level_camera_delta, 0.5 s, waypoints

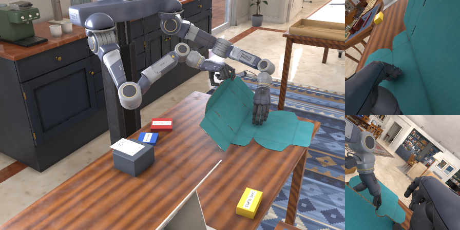R 218 636 1463, 45 88 -13, 85 -47 -25, 36, tips 15 12 112, 15 82 113, 6 43 74, -10 40 66, -21 39 59. L 371 820 1486, -6 100 -2, 25 3 97, 96, tips 14 9 122, 21 -106 124, 4 -107 125, -12 -107 122, -28 -104 102. Base. Camera 1596, -1 48 88, 100 3 0

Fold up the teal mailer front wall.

R524493486501500505498t497501500i500500500m500500500r500500500l500500500 L496521504506501501500t503499501i500500500m502504503l500501501 B500500500
